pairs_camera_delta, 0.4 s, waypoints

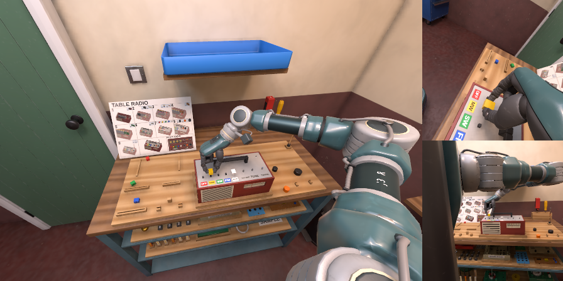R -2 109 581, -4 89 46, -99 3 -14, 4, tips 15 32 124, 16 59 125, 7 45 63, -10 43 56, -22 42 51. Base. Head -31 40. Camera 630, 0 -77 -64

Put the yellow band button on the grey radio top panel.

position x=+0 y=+8 z=+6 rotation rx=+0.1 ry=-0.1 rz=+0.1 grip=-4 thumb thumb_x=+1 thumb_y=+5 thumb_z=-1 index index_x=+0 index_y=-4 index_z=-1 middle middle_x=+0 middle_y=+0 middle_z=+3 ring ring_x=+0 ring_y=-1 ring_z=+2 little little_x=+0 little_y=+0 little_z=+1 | base forward=+0 left=+0 turn_left=+0.0
